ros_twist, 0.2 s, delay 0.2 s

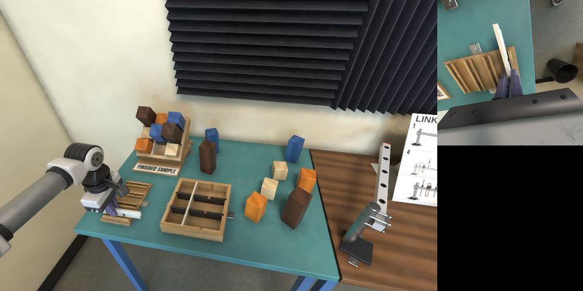R 686 234 46, 1 -1 -100, -94 34 -1, 5. Base. Camera 255 -15 610, 77 -14 -63, -18 -98 0

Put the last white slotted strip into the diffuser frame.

twist: {linear: {x: -0.009, y: -0.117, z: 0.047}, angular: {x: 0.01, y: 0.04, z: 0.70}}
gripper: {position: 0.000}
cmd_vel: {linear: {x: 0.000, y: 0.000}, angular: {z: 0.00}}
